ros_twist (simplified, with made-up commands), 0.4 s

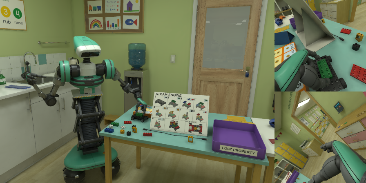R 326 -402 388, 56 82 -9, 82 -57 1, 96, tips 15 -12 123, 21 106 124, 4 106 125, -13 107 122, -28 104 102. L 476 357 55, 24 -33 -92, -83 -56 -1, 37, tips 20 -11 125, 20 -83 126, 6 -45 63, -10 -43 56, -22 -42 51. Base. Camera 2024 -366 655, -89 40 -23, 41 91 1

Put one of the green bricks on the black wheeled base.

right_twist: {linear: {x: 0.000, y: 0.000, z: 0.000}, angular: {x: 0.00, y: 0.00, z: 0.00}}
right_gripper: {position: 0.096}
right_thumb: {thumb_x: 0.000, thumb_y: 0.000, thumb_z: 0.000}
right_index: {index_x: 0.000, index_y: 0.000, index_z: 0.000}
right_middle: {middle_x: 0.000, middle_y: 0.000, middle_z: 0.000}
right_ring: {ring_x: 0.000, ring_y: 0.000, ring_z: 0.000}
right_little: {little_x: 0.000, little_y: 0.000, little_z: 0.000}
left_twist: {linear: {x: -0.002, y: 0.000, z: -0.017}, angular: {x: 0.00, y: 0.00, z: 0.00}}
left_gripper: {position: 0.022}
left_thumb: {thumb_x: 0.000, thumb_y: 0.000, thumb_z: 0.000}
left_index: {index_x: 0.000, index_y: 0.000, index_z: 0.000}
left_middle: {middle_x: 0.000, middle_y: 0.000, middle_z: 0.000}
left_ring: {ring_x: 0.000, ring_y: 0.000, ring_z: 0.000}
left_little: {little_x: 0.000, little_y: 0.000, little_z: 0.000}
cmd_vel: {linear: {x: 0.000, y: 0.000}, angular: {z: 0.000}}
